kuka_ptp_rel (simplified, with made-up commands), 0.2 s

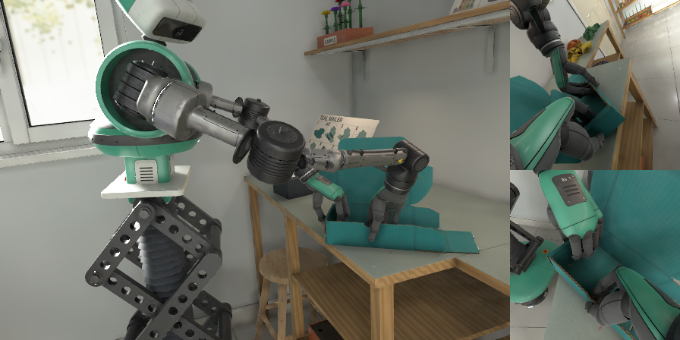R joints 62 24 -59 50 81 -87 -55, 515 -177 29, -36 -26 -90, 14 94 -32, 0, tips 19 39 124, 20 53 126, 5 52 123, -12 45 119, -27 48 109. L joints 73 22 -100 99 33 -53 61, 438 -81 34, 1 0 -100, -81 59 -1, 11, tips 17 -36 122, 20 -63 125, 4 -61 124, -12 -59 122, -28 -61 109. Torso joints 288. Base. Camera 180 -1002 422, 7 97 -23, 99 -9 -9

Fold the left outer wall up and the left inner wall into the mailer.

L: PTP_REL {A1 -1.77, A2 1.62, A3 0.25, A4 2.05, A5 -6.57, A6 1.19, A7 3.14}
L: GRIP(0.2)
L: SET_thumb({thumb_x 0.3, thumb_y -2.7, thumb_z -1.1})
L: SET_index({index_x 0.3, index_y 2.7, index_z -1.0})
L: SET_middle({middle_x -0.1, middle_y 2.0, middle_z -0.8})
